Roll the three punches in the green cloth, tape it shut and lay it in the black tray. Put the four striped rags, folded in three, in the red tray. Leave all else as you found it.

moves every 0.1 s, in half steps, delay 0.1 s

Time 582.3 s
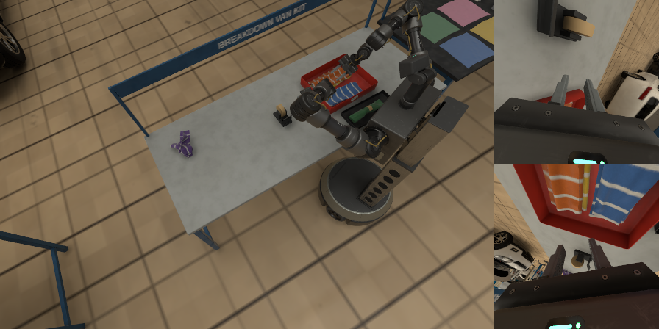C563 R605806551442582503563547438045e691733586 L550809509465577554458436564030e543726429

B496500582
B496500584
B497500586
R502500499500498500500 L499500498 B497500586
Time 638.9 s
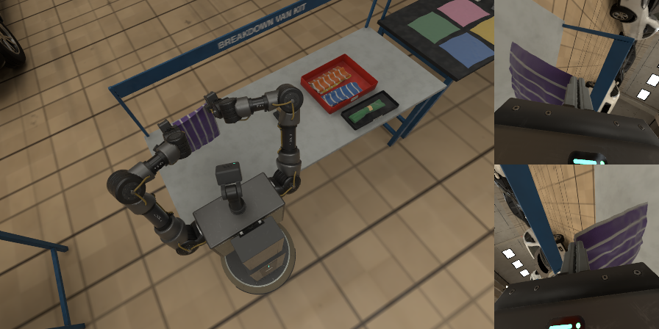C563 R430743463452557566534582454002e523702426 L381743428452558566466418547002e380692333

hold
hold
hold
hold
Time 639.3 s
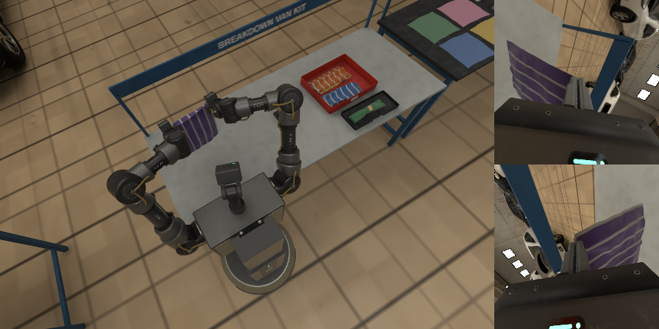C563 R430743463452557566534582454002e523702426 L381743428452558566466418547002e380692333

hold
hold
hold
hold
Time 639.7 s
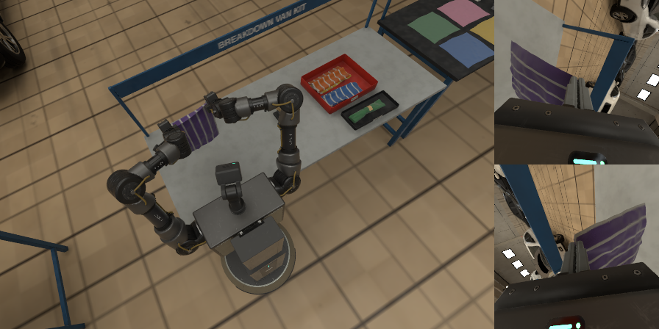C563 R430743463452557566534582454002e523702426 L381743428452558566466418547002e380692333

hold
hold
hold
hold
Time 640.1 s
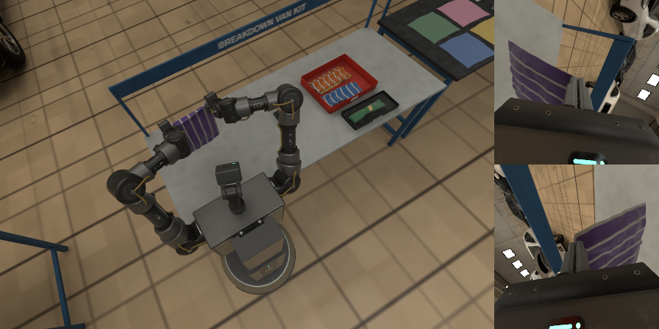C563 R430743463452557566534582454002e523702426 L381743428452558566466418547002e380692333

hold
hold
hold
hold
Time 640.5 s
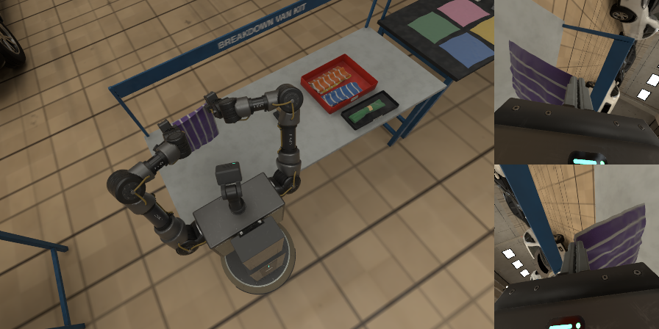C563 R430743463452557566534582454002e523702426 L381743428452558566466418547002e380692333

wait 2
R500498500 L499500498502500499500
hold
L497500499
R503500501 L497500499
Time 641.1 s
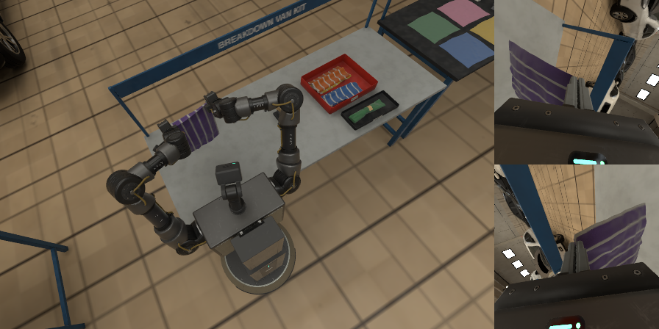C563 R430743463452557566534582454002e523702426 L381743427452557566466418546002e380692333

L499500498
L499500498
hold
R500500500
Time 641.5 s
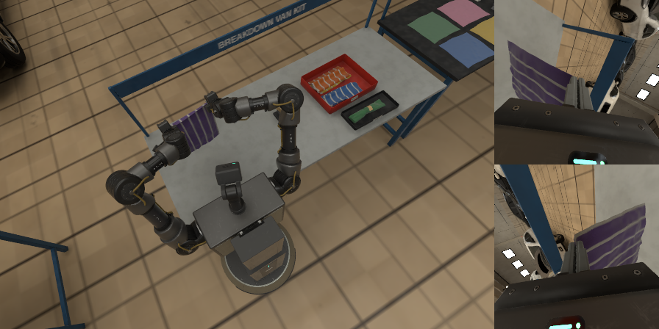C563 R430743463452557566534582454002e523702426 L381743427452557566466418546002e379692333

hold
hold
hold
hold
hold
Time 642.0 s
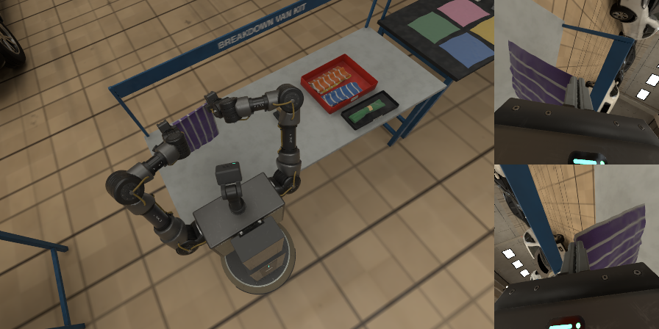C563 R430743463452557566534582454002e523702426 L380743427452557566466418546002e379692333

B500500503
B500500509
B500500517
B500500524
R496498498 L498500497 B500500531
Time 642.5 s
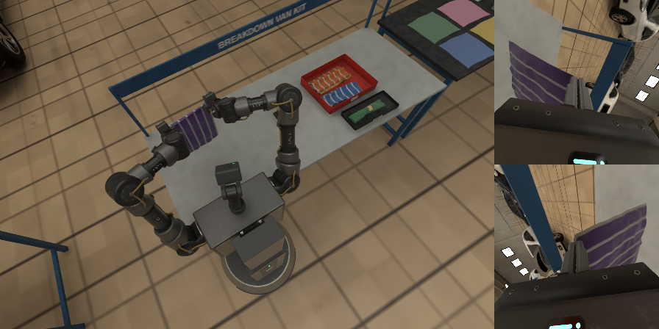C563 R427743462450557565535582454002e521702428 L378743425450557565465418546002e379692331

L498500497 B500500538
L498498497 B500500544
R497500499 B500500549
B500500556
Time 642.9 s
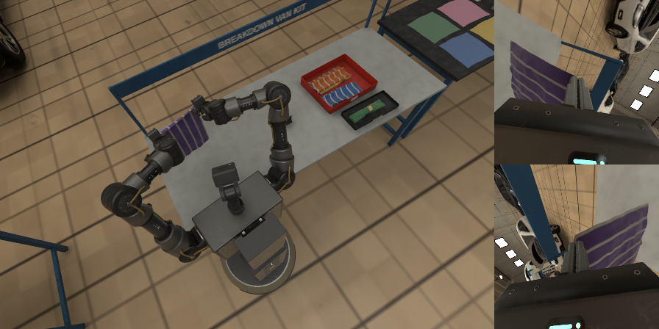C563 R412743456443557559540582458002e509702432 L367743414444557559460418542002e378692320

L499500498 B500500561
B500500565
B500500570
R501498497 B500500574
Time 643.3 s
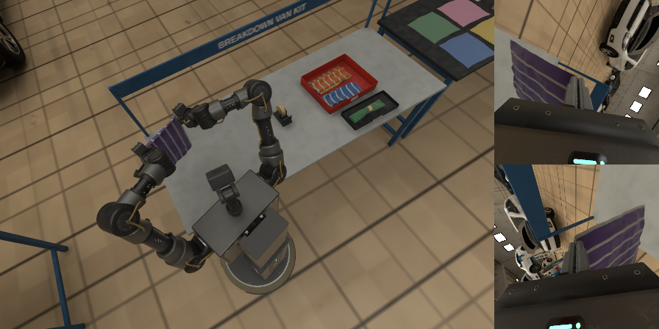C563 R389743444434557548546582466002e489702436 L353743394434557549454418534002e380692304

B500500578
L499500498 B500500581
R499500498 B500500583
B500500584
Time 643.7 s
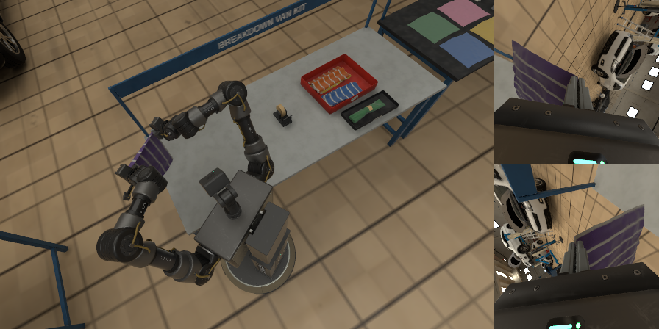C563 R364743421425557532553582477002e463702437 L340743365425557532447418523002e387692283

B500500587
B500500588
B500500587
B500500587
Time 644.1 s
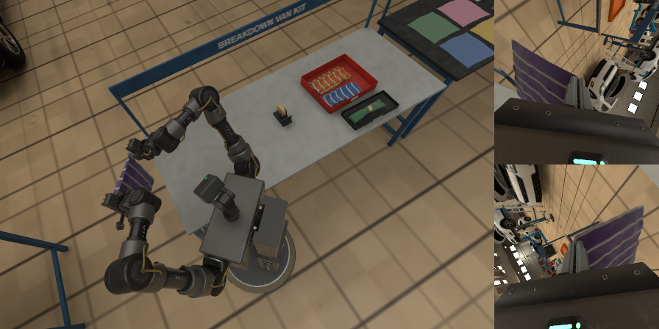C563 R342743391419557512557582491002e434702431 L333743330419558513443418509002e399692263

B500500585
B500500585
B500500581
B500500578
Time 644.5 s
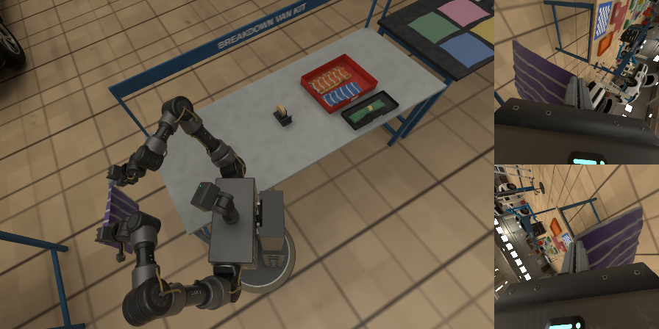C563 R329743355419557492557582506002e408702417 L336743295419557492443418494002e416692246

B500500576
B500500573
B500500568
R501500502 B500500563
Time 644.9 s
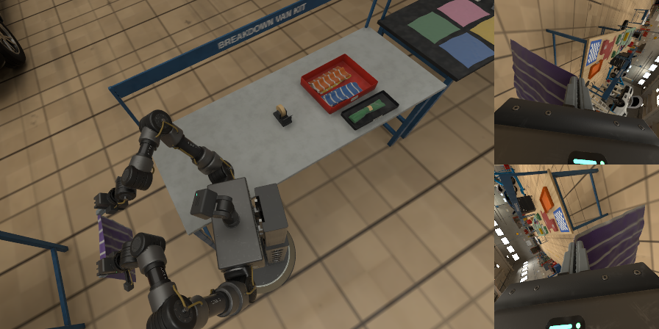C563 R325743323422557474554582518002e389702400 L345743265422557474446418482002e435692235

B500500557
B500500551
B500500546
R499498503 B500500539
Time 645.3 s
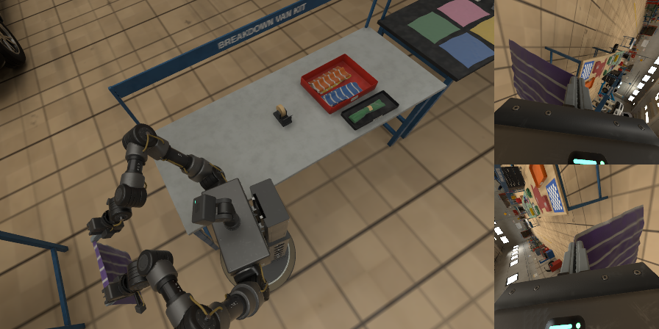C563 R327743297428557461550582528002e376702385 L357743243428557461450418472002e450692230

L499500503 B500500533
B500500526
R499500503 B500500520
B500500512
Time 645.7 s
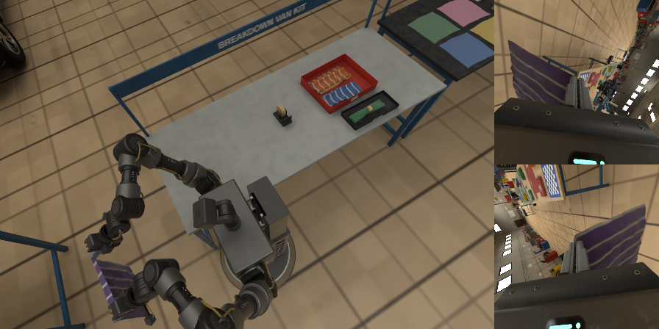C563 R331743283433557454547582533002e370702375 L366743232432557454453418467002e460692228

R499500503 L499498503
B498500501
B494500500
B488500500
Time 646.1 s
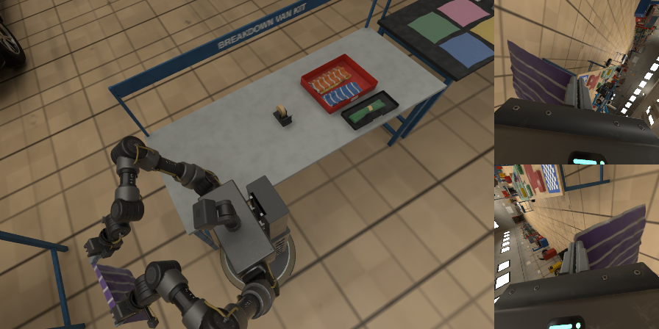C563 R331743280434557452547582534002e369702373 L368743230433558452453418466002e462692228

R506498501 L504498500 B483500499
L506498501 B478500499
B473500500
B468500500
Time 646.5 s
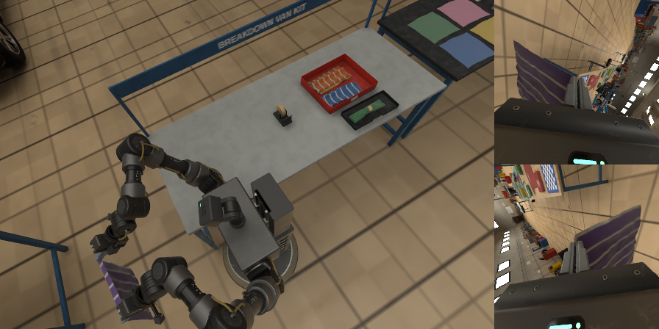C563 R337743283434557452547582534002e375702376 L373743233433558452453418466002e468692232

B464500500
B459500500
B455500501
B450500500
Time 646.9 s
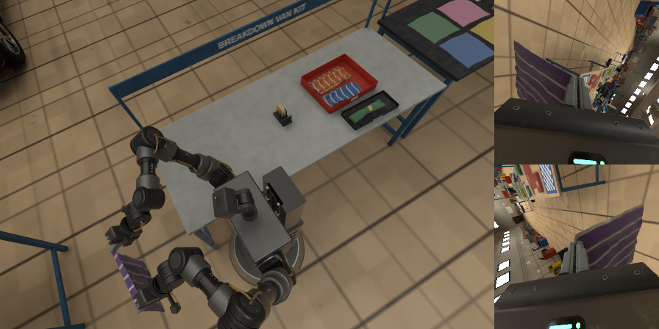C563 R350743291434557452547582534002e388702384 L386743241433558452453418466002e481692239

B447500500
B443500500
B440500501
B436500500
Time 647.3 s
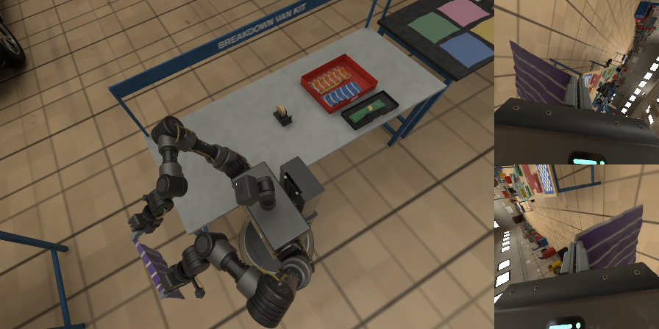C563 R370743302434557452547582534002e407702395 L406743252433557452453418466002e500692250

B434500500
B431500500
B429500501
B428500501
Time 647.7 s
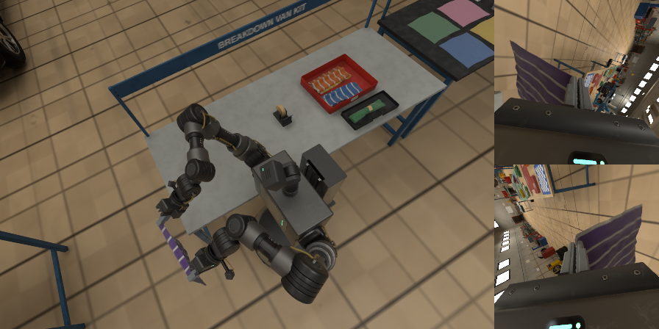C563 R394743315434558452547582534002e432702409 L430743266434558452453418466002e525692264

B425500500
B425500500
B424500500
B423500501
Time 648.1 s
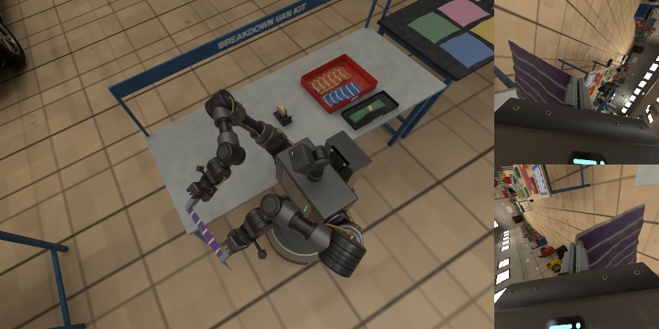C563 R422743331434557452546582534002e459702424 L458743281434558452453418466002e552692280

B423500501
B424500500
B425500500
B424500500
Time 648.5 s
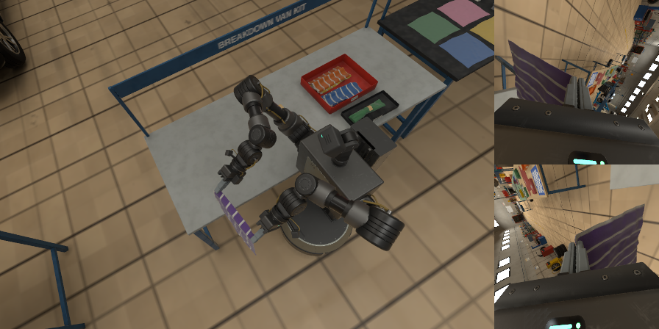C563 R450743347434557452546582534002e487702440 L486743298433557452454418466002e580692296

B426500501
B427500500
B431500500
B432500500
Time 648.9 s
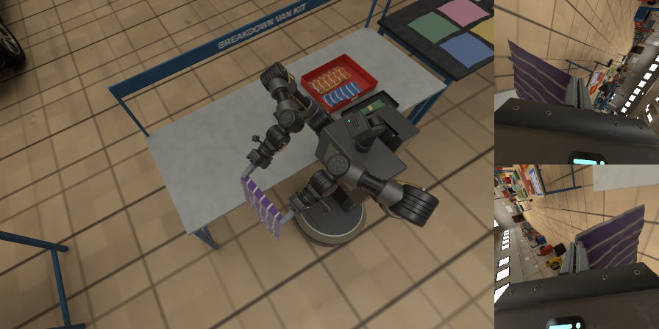C563 R478743363434557452546582534002e515702456 L514743313434557452454418466002e608692312

B434500501
B438500500
B440500500
B443500500
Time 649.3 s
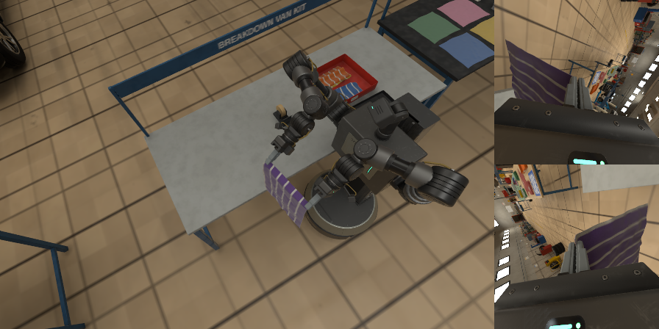C563 R502743377434557452546582534002e539702470 L538743327434557452454418466002e632692326

B448500501
B452500500
B456500500
B461500500
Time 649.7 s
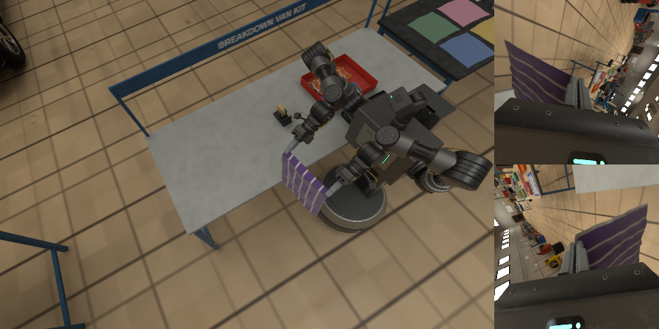C563 R521743388434557452546582534002e558702481 L558743339434557452454418466002e652692337

B465500500
B470500500
B474500500
B480500500
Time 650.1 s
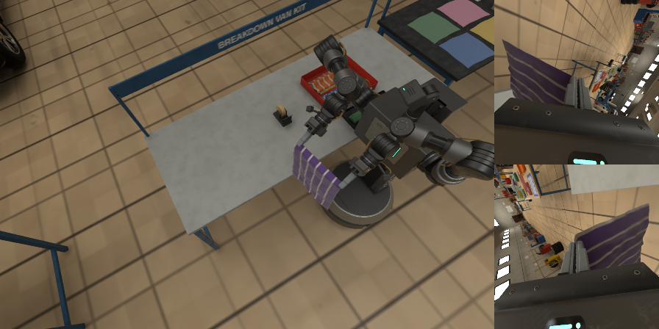C563 R535743396434557452546582534002e572702489 L571743346434557452454418466002e665692345

B485500500
B490500500
hold
B499500498
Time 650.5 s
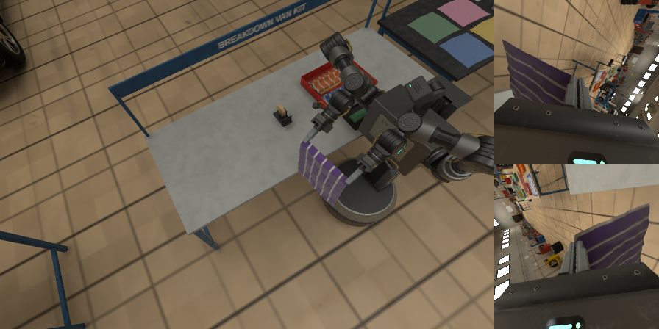C563 R541743399434557452546582534002e578702492 L577743350434557452454418466002e671692348

B500500493
B500500486
B500500479
R500498504 B500500472
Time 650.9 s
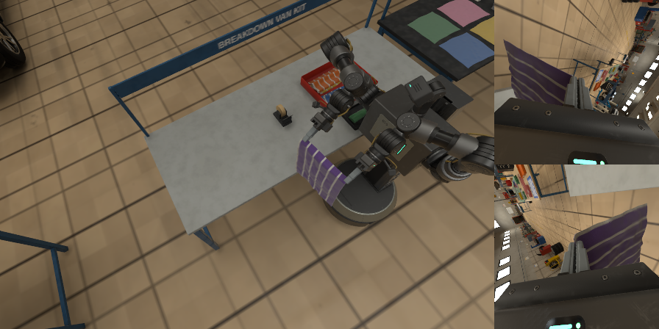C563 R540743401433557453547582533002e579702494 L575743351433558453453418467002e669692348

B500500465
L498500501 B500500459
B500500453
R501500502 L499500503 B500500447
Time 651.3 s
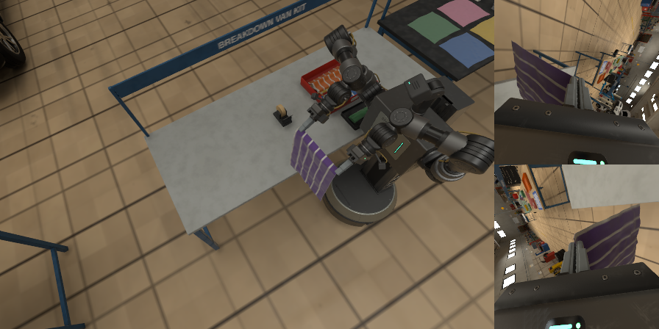C563 R537743416429557460550582528002e584702504 L567743362429557460450418472002e660692350

B500500442
R499500503 B500500438
B500500433
R501500502 B500500429
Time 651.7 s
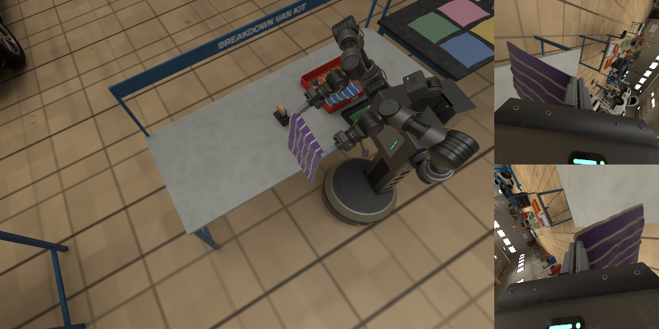C563 R534743441423557472554582520002e596702520 L555743383423557472446418480002e645692355

B500500424
L501498502 B500500422
L501498502 B500500419
B500500417
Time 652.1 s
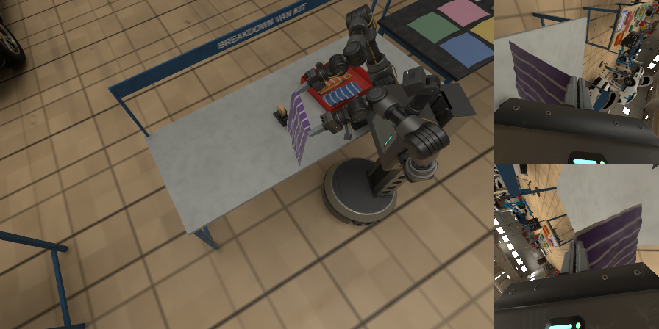C563 R538743473419557490557582507002e615702537 L545743412419558490443418493002e627692366

B500500416
B500500414
B500500413
B500500412
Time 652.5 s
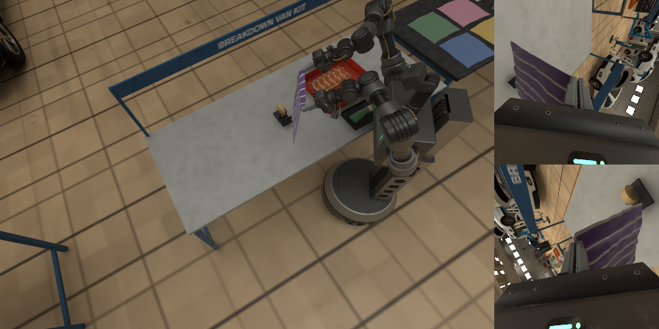C563 R550743508419557510557582493002e640702551 L542743447419558510443418507002e610692382

R501498502 B500500413
B500500414
B500500416
B500500418
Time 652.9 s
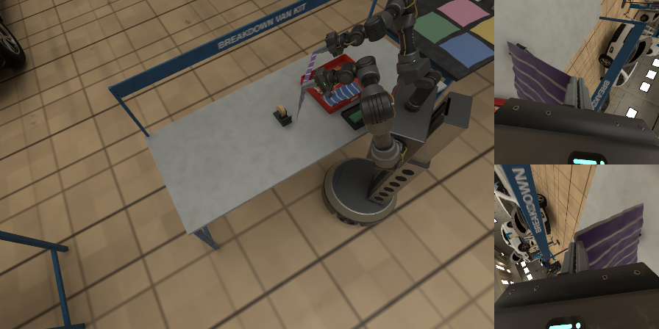C563 R571743540424557530553582479002e670702558 L548743483424558531447418521002e597692402

B500500419
B500500423
B500500427
R499500498 B500500431
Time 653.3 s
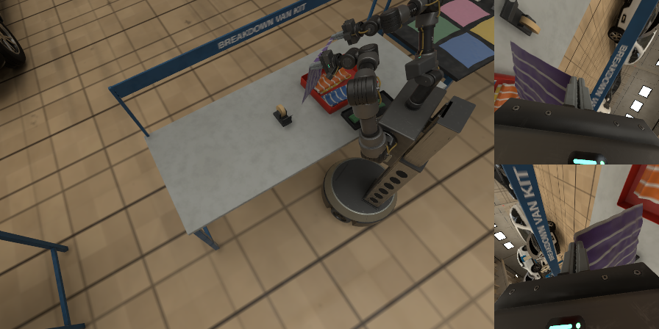C563 R597743563433557547547582467002e697702557 L561743513433558548453418533002e590692423

B500500435
B500500441
L499500498 B500500446
B500500451
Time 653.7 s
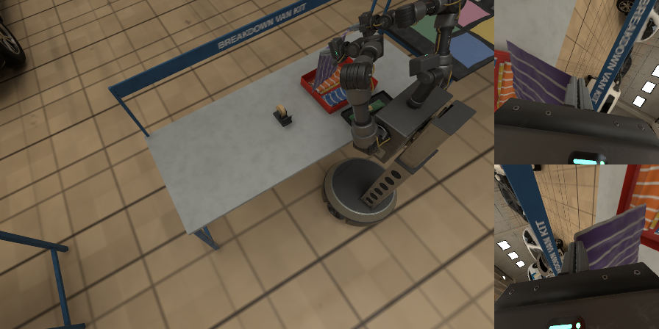C563 R622743577443557559540582458002e719702552 L577743535444557559460418542002e588692441

R499500498 B500500457
L499500498 B500500464
B500500470
R496500498 B500500476
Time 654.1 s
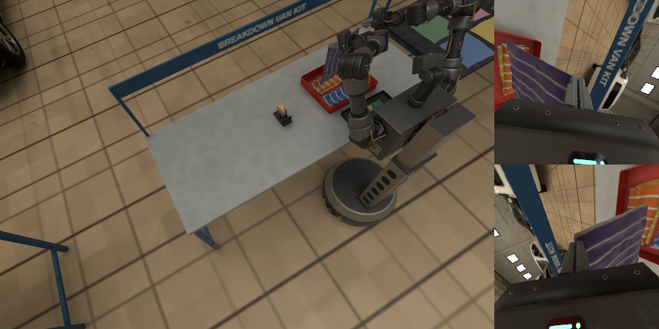C563 R640743584452557566534582454002e733702547 L590743548452557566466418546002e588692453

B500500483
L496500498 B500500491
hold
hold
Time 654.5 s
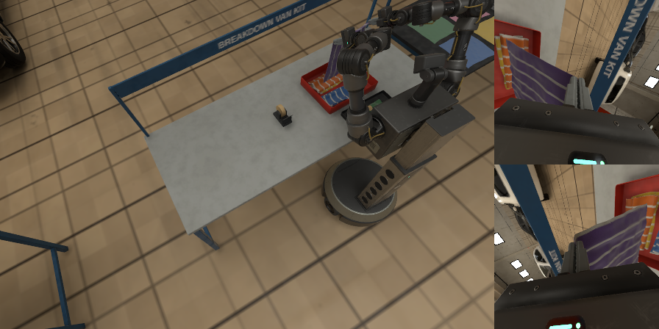C563 R647743586455557569531582452002e738702544 L596743552456557569469418548002e589692458

hold
R500498500
hold
hold
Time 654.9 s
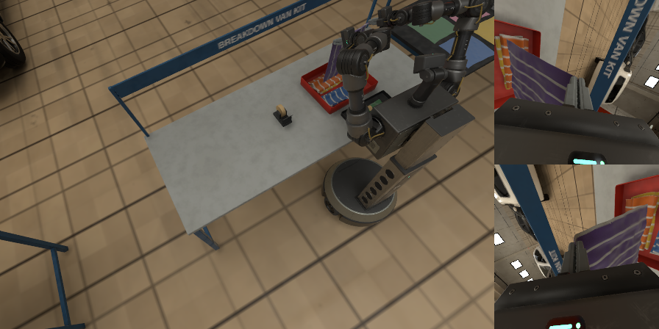C563 R647743586455557569531582452002e738702544 L595743552456557569469418548002e589692458

hold
hold
hold
hold
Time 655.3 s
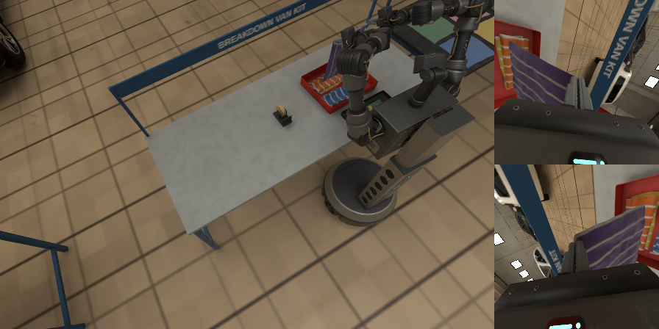C563 R647743586455557569531582452002e738702544 L595743552456557569469418548002e589692458

hold
hold
hold
hold
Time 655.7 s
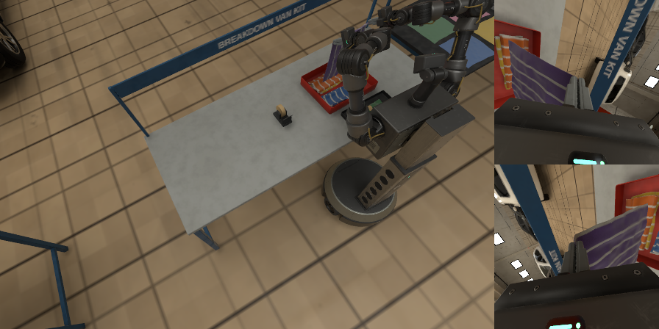C563 R647743586455557569531582452002e738702544 L595743552456557569469418548002e589692458

hold
hold
R500502500 L500502500
R502510496497502499500 L499510498497502499500
R502520492495504496500 L499520498494502499500
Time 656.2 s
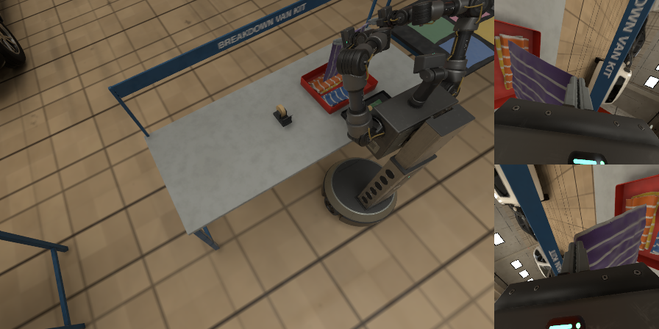C563 R647743586455557569531582452002e738702544 L595743552456558569469418548002e589692458

R503530486492504495500 L498532497492504495500
R504540483491506494500e486492490 L495540496491506494500
R505542485488506493500e486488483 L495542496488508493500
R503540486488506493500e486492490 L497540495490506495500
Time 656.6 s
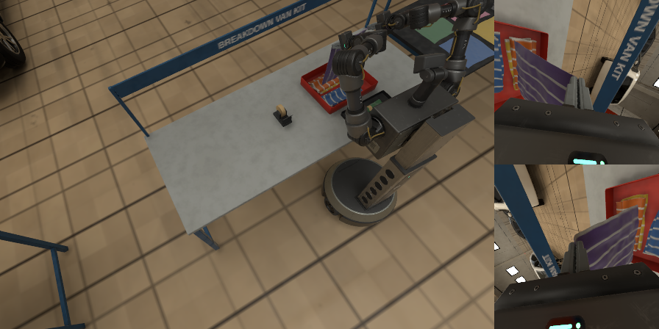C563 R648750583460563567532578446002e736701543 L595750552460563567468422554002e585694460

R505538490490504495500e487500501 L500538496491504494500
R505538492492504495500 L501538497491504494500
R503538493492502495500 L502538499491502497500
R501536494492502495500 L499536498492502498500
